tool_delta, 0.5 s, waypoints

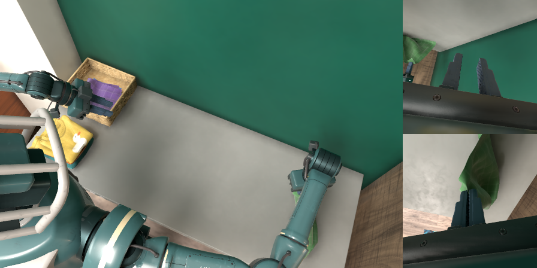R 341 923 326, 5 100 2, 99 -5 12, 2. L -254 888 573, 74 66 9, -13 0 99, 25. Base. Camera 1911, 4 88 48, 100 -5 0

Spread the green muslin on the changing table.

R552455433497505472498 L501500500 B500500500
